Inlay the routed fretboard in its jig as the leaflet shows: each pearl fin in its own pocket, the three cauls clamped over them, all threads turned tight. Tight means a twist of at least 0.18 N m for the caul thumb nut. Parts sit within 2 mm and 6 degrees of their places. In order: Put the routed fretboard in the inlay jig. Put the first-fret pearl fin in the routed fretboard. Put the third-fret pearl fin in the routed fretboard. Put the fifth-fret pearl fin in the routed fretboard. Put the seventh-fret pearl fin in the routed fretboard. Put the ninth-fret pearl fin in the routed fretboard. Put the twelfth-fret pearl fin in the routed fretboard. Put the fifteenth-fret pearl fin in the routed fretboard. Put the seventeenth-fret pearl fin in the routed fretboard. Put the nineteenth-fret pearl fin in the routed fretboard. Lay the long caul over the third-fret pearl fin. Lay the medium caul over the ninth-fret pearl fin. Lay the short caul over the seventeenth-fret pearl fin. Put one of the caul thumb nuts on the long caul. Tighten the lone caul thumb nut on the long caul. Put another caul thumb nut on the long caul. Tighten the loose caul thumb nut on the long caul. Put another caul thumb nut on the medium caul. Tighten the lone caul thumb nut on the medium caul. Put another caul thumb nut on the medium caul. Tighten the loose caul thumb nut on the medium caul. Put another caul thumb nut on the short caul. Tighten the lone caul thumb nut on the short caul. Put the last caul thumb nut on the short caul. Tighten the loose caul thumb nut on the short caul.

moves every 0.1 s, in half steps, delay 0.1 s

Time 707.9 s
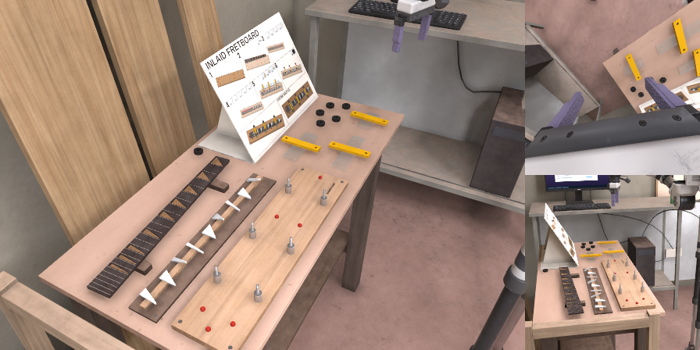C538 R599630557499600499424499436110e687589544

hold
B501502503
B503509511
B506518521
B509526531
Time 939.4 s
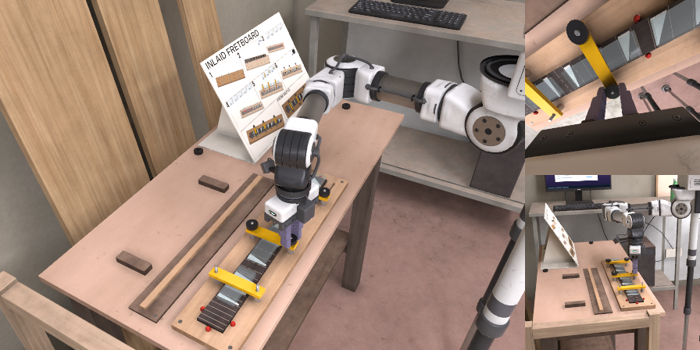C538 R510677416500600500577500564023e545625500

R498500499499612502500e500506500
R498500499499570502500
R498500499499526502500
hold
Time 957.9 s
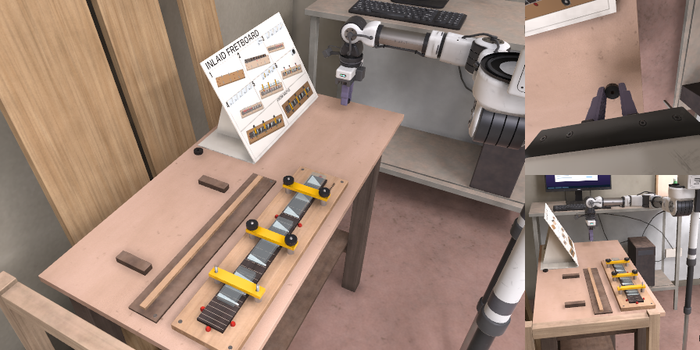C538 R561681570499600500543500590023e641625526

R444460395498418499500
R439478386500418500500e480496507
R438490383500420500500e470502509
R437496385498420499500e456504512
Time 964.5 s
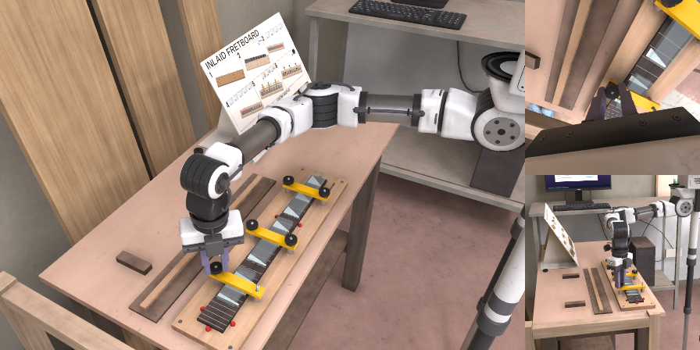C538 R472677398501600500600499509023e527626469

R500502500499570502500
R500502500499526502500
hold
hold
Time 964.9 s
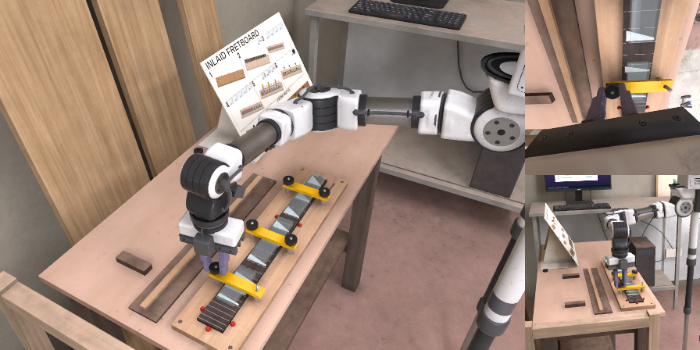C538 R472677398500600500594499467023e527628469

R500502500500496500510
R500502500500488500509
R500502500500474500500
R500502500500456500500
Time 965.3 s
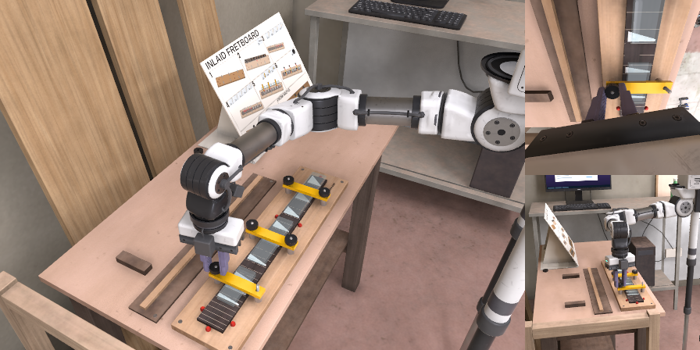C538 R472677398500600500596499472023e527628469

R500502500500424500500
R500500500500394500500
R500498500500382500500
R500498500500380500500
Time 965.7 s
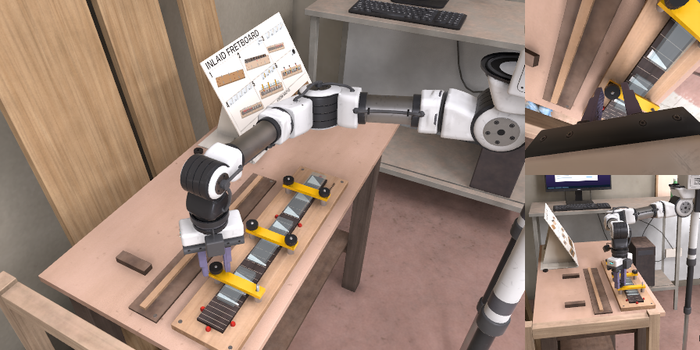C538 R472677398501600499594500534032e527627470

R500500500500380500500
R500500500500380500500
R500500500500380500500e500498500
R500500500499380502500
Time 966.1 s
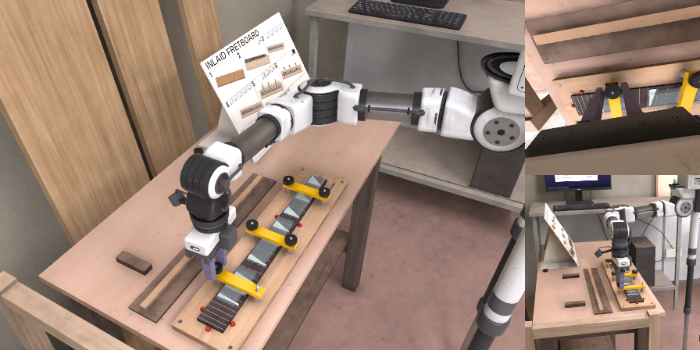C538 R472677398501600499532500595032e527624470

R500500500499380502500
R500500500502380501500
R500500500502380501500
R498500499500380500500
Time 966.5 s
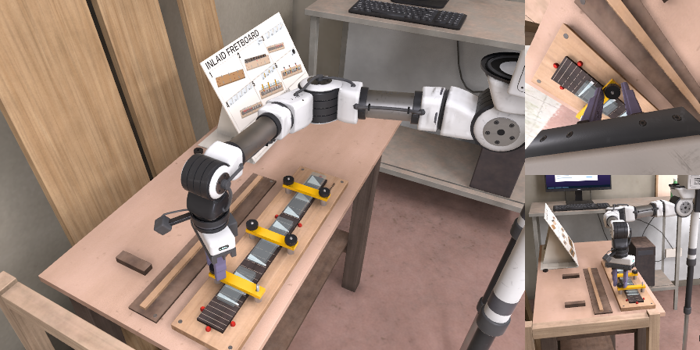C538 R472677398500600500446500584032e527623470

R499500502500380500500e501500503
R500500500500380500500
R500500500500380500500
R500498500502380501500
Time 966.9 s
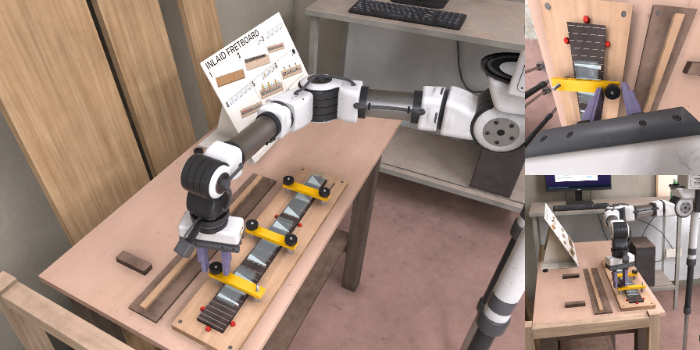C538 R472677398500600499401500510032e527622470

R500500500502380501500
R500500500500380500500
R500500500500380500500e500506500
R500500500500380500500
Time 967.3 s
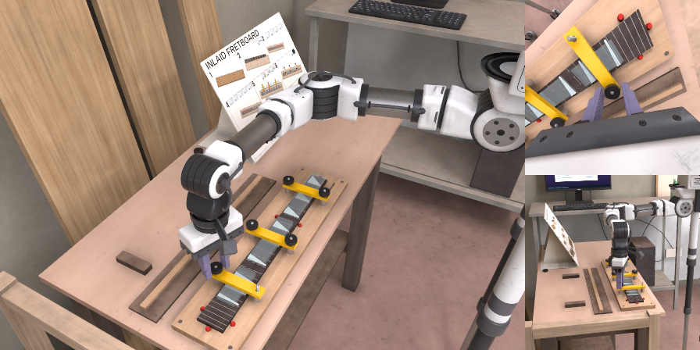C538 R472677398500600499430499429032e527621470

R500500500502380501500
R500500500502380501500
R500500500501380498500
R500500500501388498500
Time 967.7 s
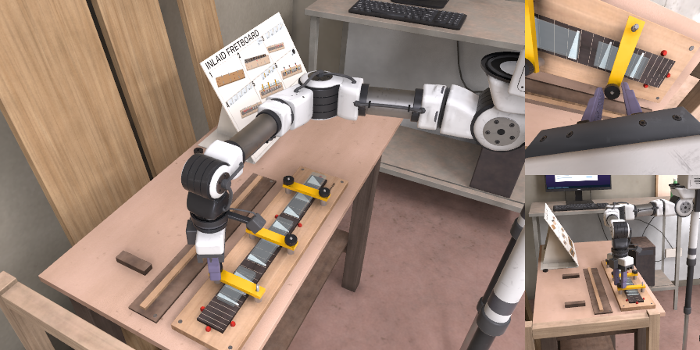C538 R472677398500600499512499401032e527621470

R500500500500428500500
hold
hold
hold
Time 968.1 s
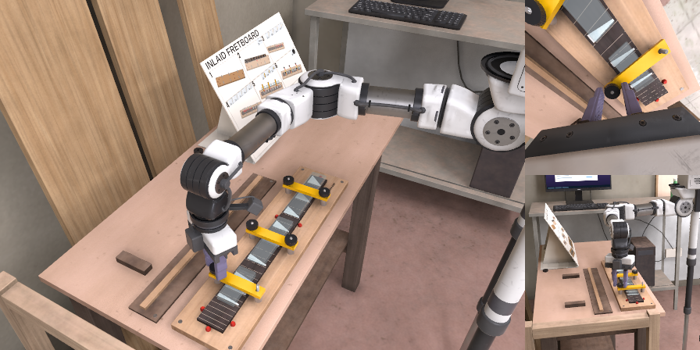C538 R472677398500600499553499415032e527620470

R500500500500504500482
R500500500500510500500
R500500500500524500500
R500500500500544500500
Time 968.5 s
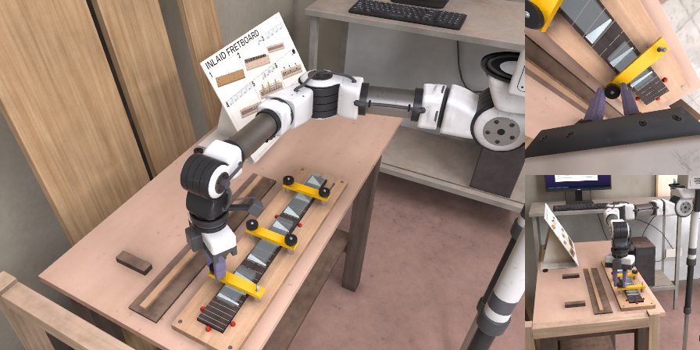C538 R472677398500600499548499412024e527620470

R500500500500576500500e499508497
R500500500500604500500
R500500500500618500500
R500500500500620500500
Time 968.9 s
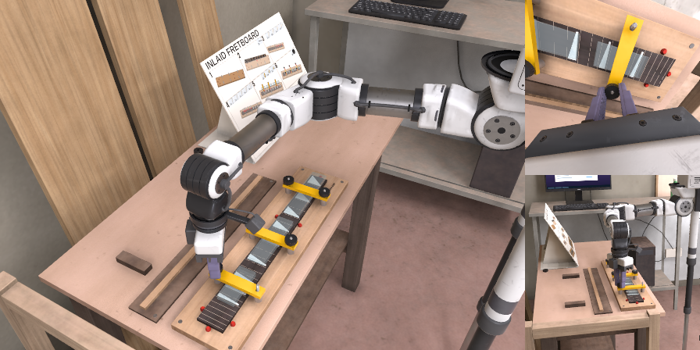C538 R472677398500600500487500401023e527621470

R500500500500620500500
R501500498500620500500
R501500498500620500500
R501500498497620501500e501510503
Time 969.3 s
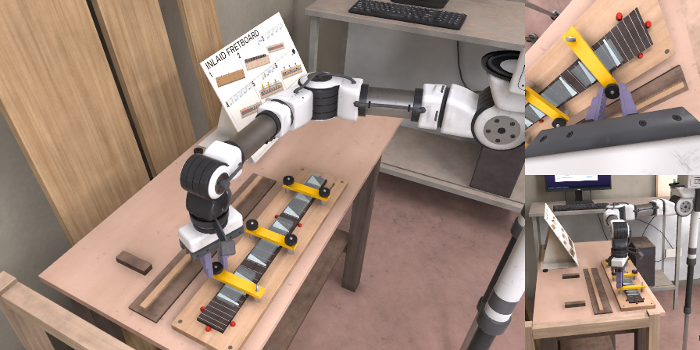C538 R472677398500600500414500448023e527621470

R500500500497620501500
R500500500499620502500
R500500500500620500500
R499500497500622500500
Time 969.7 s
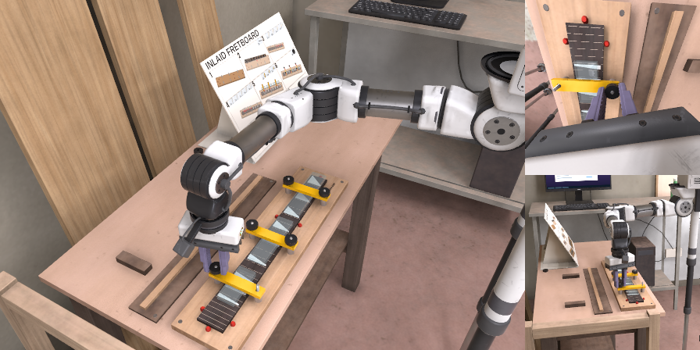C538 R472677398500600499406500534023e527622470

R499500497500622500500
R498500499500620500500e502510501
R498500499499620502500
R498500499499620502500
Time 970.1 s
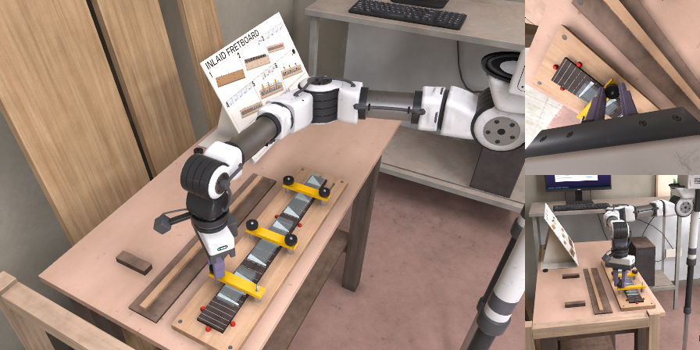C538 R472677398501600500469500595023e527623470

R498500499499620502500
R498500499499620502500
R498500499497620501500e500510500
R498500499497620501500
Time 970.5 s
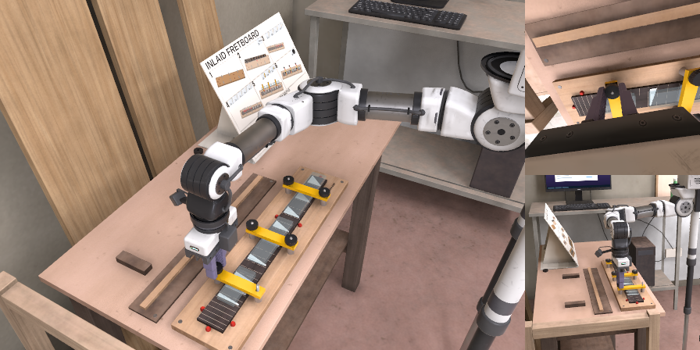C538 R472677398500600500555500584023e527624470

R498500499499622502500
R498500499499622502500
R498500499499620502500e501514498
R500500500499612502500
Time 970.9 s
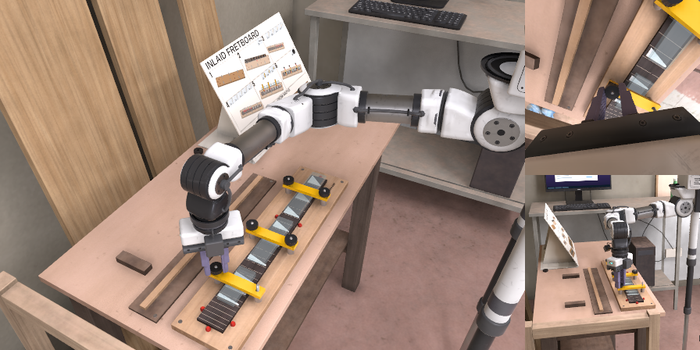C538 R472677398500600500600500509023e527626470

R500498500499570502500
R500498500500526500500
hold
hold
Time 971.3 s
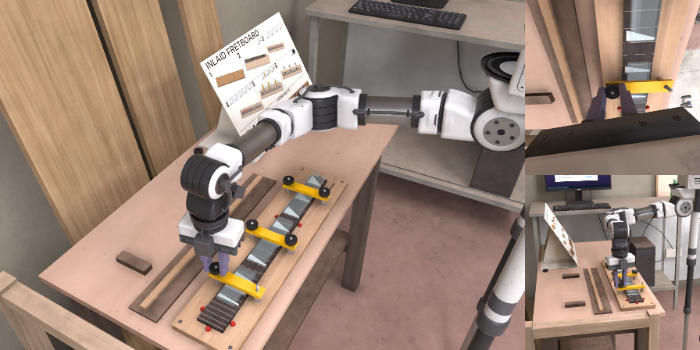C538 R472677398500600500594500466023e527628469

R500498500500496500510
R500498500500488500509
R500498500500474500500
R500498500500456500500
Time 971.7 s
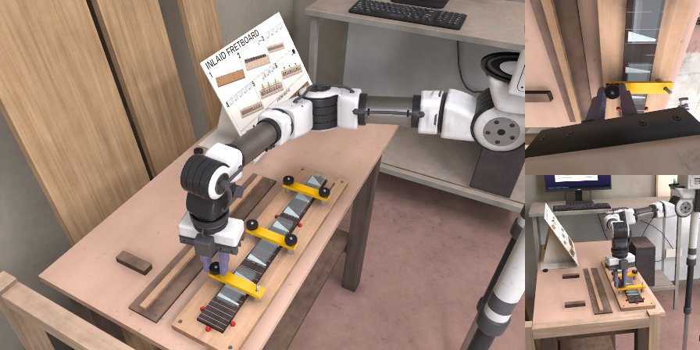C538 R472677398500600500596500473023e527628469

R500500500500424500500
R500502500500396500500
R500502500500384500500
R500500500500380500500
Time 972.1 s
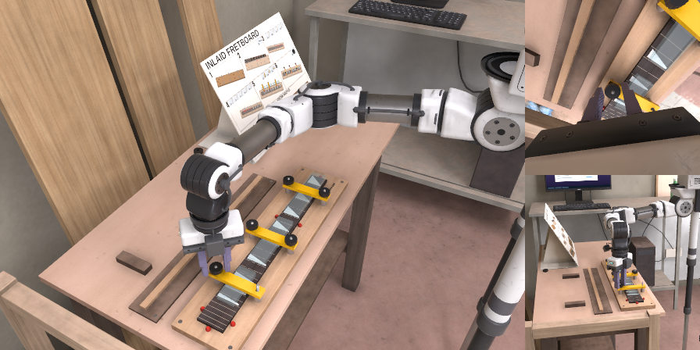C538 R472677398500600499594500534032e527626470

R500500500500380500500e500500500
R500500500502380501500
R500500500502380501500
R500498500500378500500
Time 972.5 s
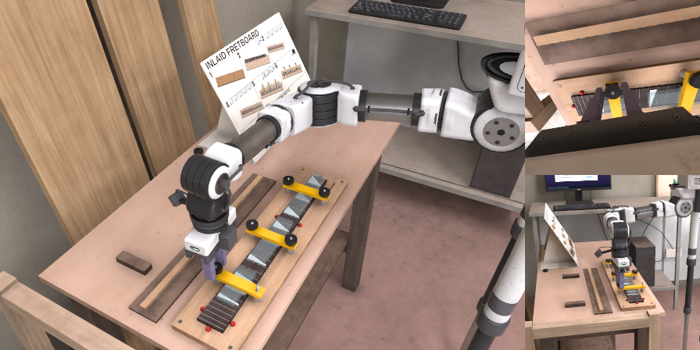C538 R472677398500600500532500595032e527625470

R500500500500380500500
R500502500500380500500
R500500500500380500500
R500500500500380500500e500502500
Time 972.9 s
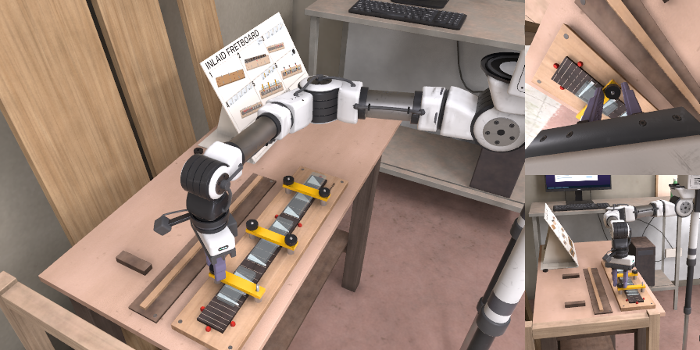C538 R472677398500600499446501584032e527623470

R500500500500380500500
R500500500500380500500
R500500500502380501500
R500500500502380501500
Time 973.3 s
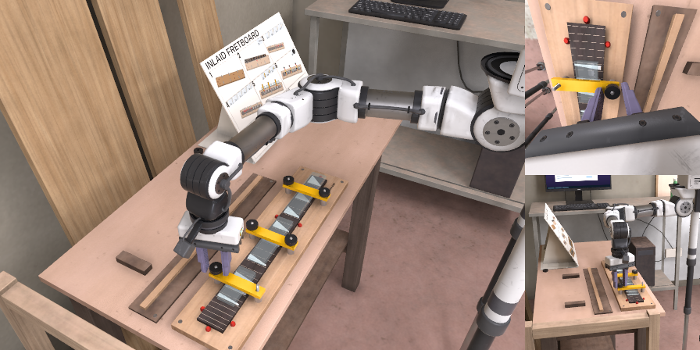C538 R472677398500600499401500510032e527622470

R500500500500380500500
R500500500500380500500
R500500500500380500500e500504500
R500500500500380500500
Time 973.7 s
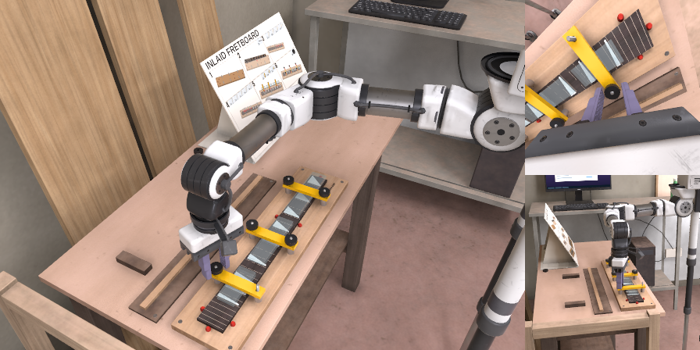C538 R472677398500600499430499429032e527621470

R500500500500380500500
R499500502502388501500
R500500500502430501500
R500500500500474500500
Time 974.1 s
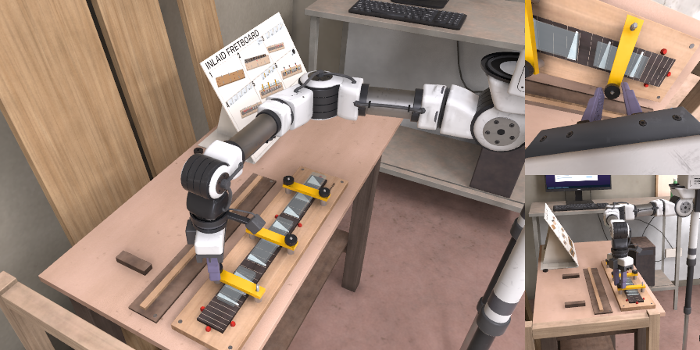C538 R472677398500600499505499400032e527621470

hold
hold
R500500500501504498482
R500500500501510498500
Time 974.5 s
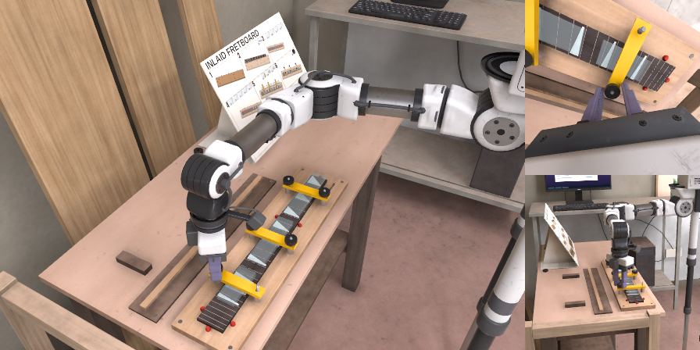C538 R472677398500600499510499401032e527620470

R500500500500526500500
R500500500500544500500
R501500498500576500500
R501500498500604500500e499508497
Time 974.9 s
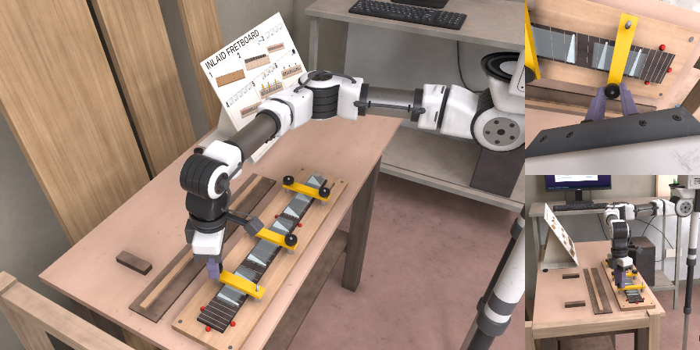C538 R472677398501600500484500401025e527620470

R501500498500616500500
R501500498499620502500
R501500498499620502500
R501500498498620499500
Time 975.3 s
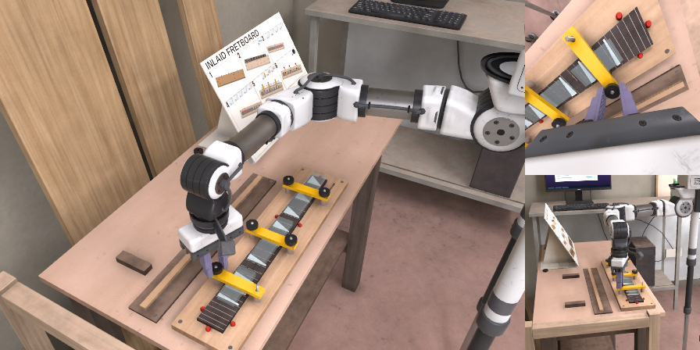C538 R472677398500600500414500448025e527621470

R501500498497620501500
R501500498499620502500e500508500
R499500497500620500500
R499500497498620499500
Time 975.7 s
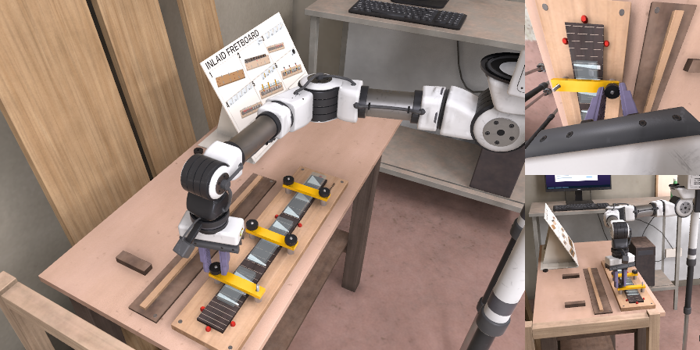C538 R472677398500600500406500535025e527622470

R499500497497620501500
R498500499499622502500e499510497
R498500499500622500500
R498500499499620502500
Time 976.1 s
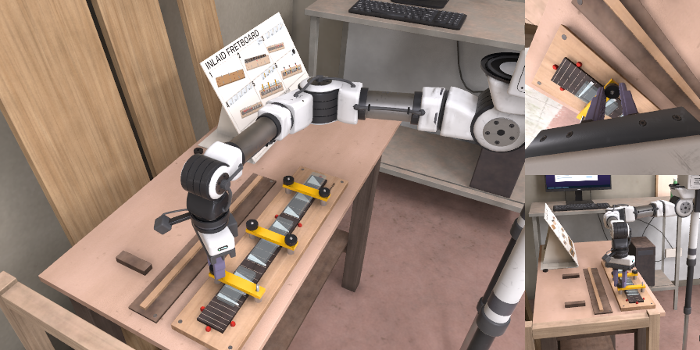C538 R472677398501600500469500595025e527623470

R498500499499620502500
R498500499500620500500
R498500499498620499500
R498500499497620501500
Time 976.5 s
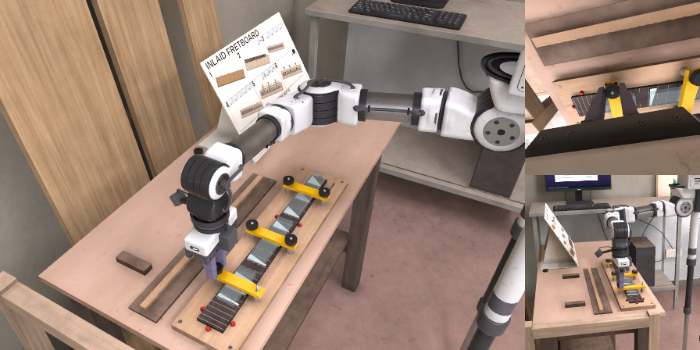C538 R472677398501600500555500584025e527625470

R498500499499620502500e502512501
R498500499500622500500
R498500499500622500500
R500500500500612500500
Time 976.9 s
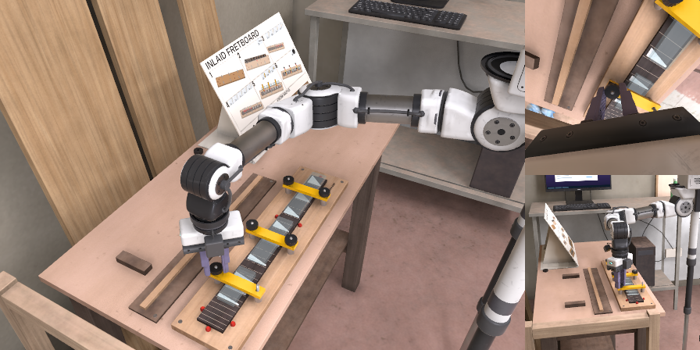C538 R472677398500600500600500509024e527626469

R500500500499570502500
hold
R500500500500504500500
hold
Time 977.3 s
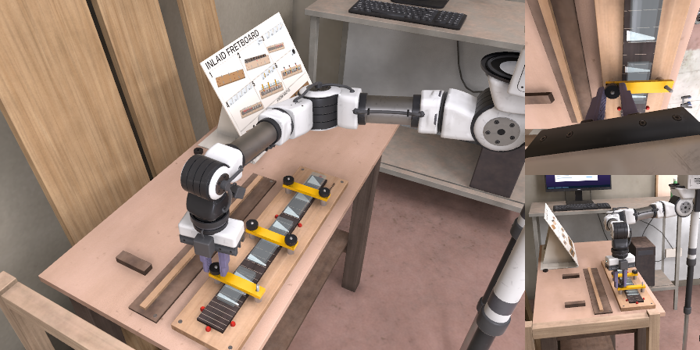C538 R472677398500600500594500467024e527627469

hold
R500500500500500500510
R500500500500500500507
hold
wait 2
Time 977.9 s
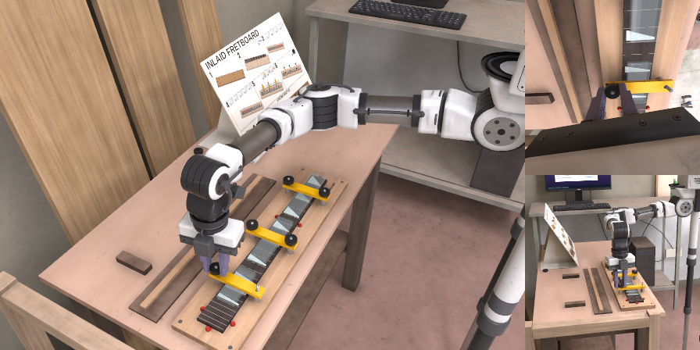C538 R472677398500600500594500467030e527627469

hold
R500500500500492500500
R500500500500452500500
R500500500500408500500
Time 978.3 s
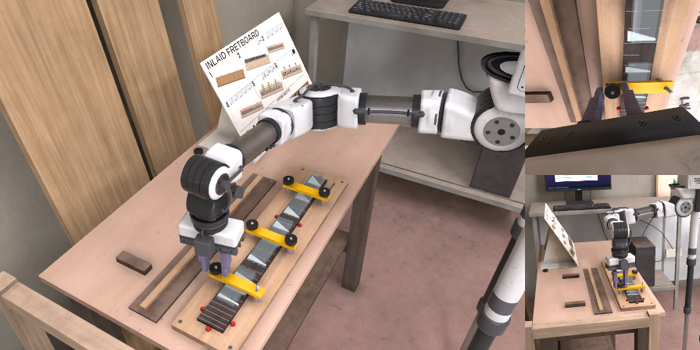C538 R472677398500600500596500473031e527627469

R500500500500388500500e501498503
R500500500500384500500
R500500500500384500500
R500498500502384501500
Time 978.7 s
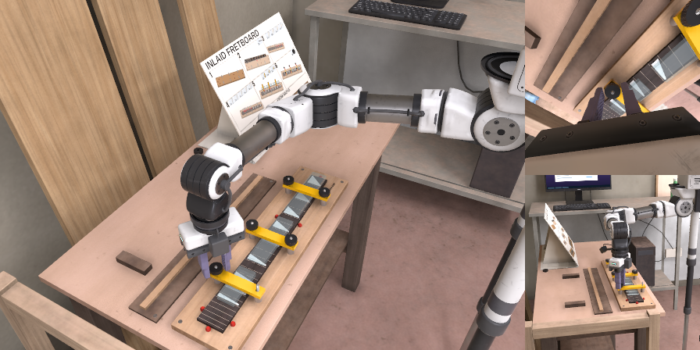C538 R472677398500600499585500553031e527626470

R500500500502384501500
R500500500500382500500
R500500500500382500500
R500500500500384500500e500502500
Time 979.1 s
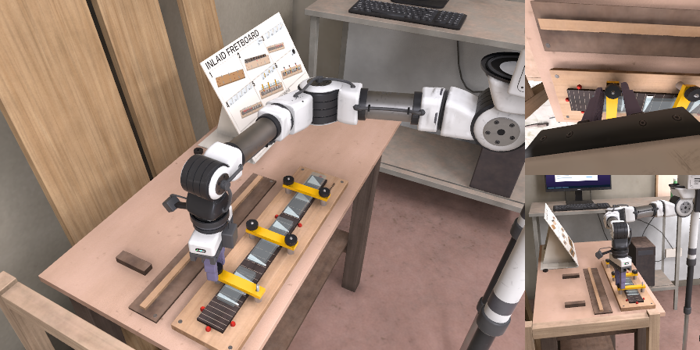C538 R472677398500600499514501599031e527624470

R500500500500384500500
R500500500500384500500
R499500502502384501500
R500500500502384501500
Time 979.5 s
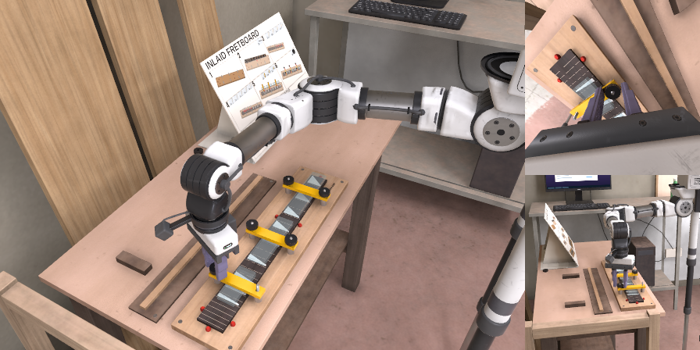C538 R472677398500600499434501575031e527623470

R500500500500384500500
R500500500500384500500
R500500500500384500500e500504500
R500500500500390500500
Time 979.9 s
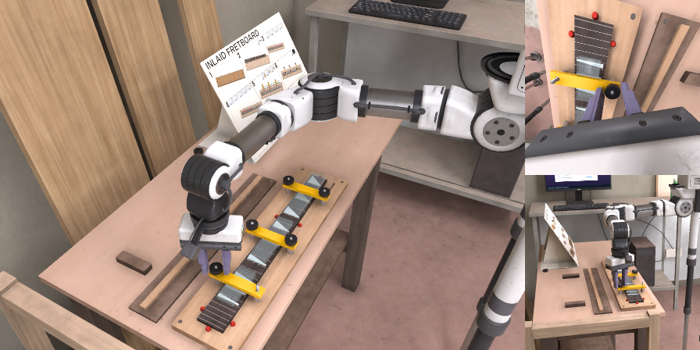C538 R472677398500600500400500498031e527621470

R500500500500432500500
R500500500500476500500
R500500500
hold
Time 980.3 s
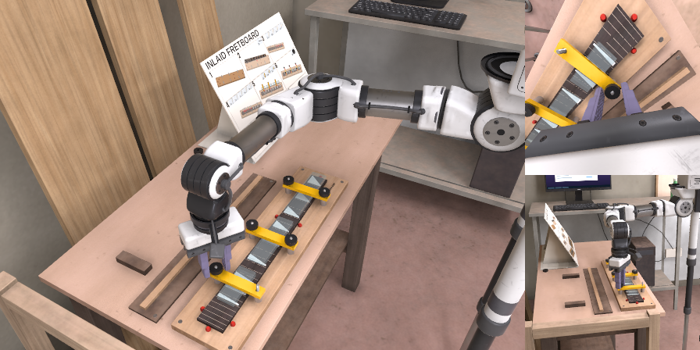C538 R472677398500600499410500457031e527622470

R500500500500500500482
hold
hold
hold
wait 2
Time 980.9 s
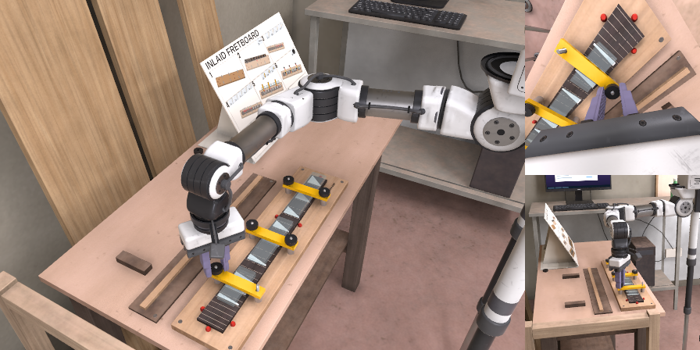C538 R472677398500600499410500457025e527622470

R500500500500508500500
R500500500500548500500
R500500500500592500500
R500500500500612500500
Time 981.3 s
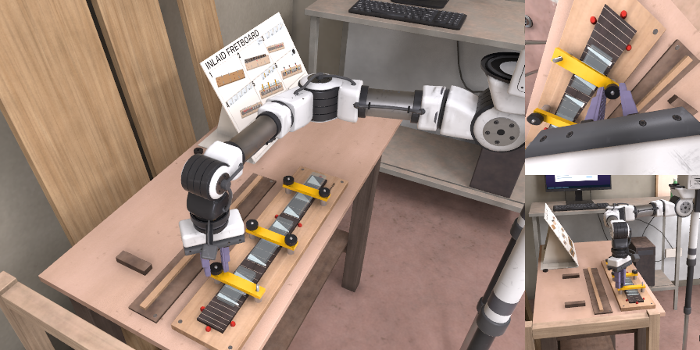C538 R472677398500600499402500480024e527622470

R500500500500616500500
R500500500500616500500
R500500500498616499500e499510497
R500500500498618499500
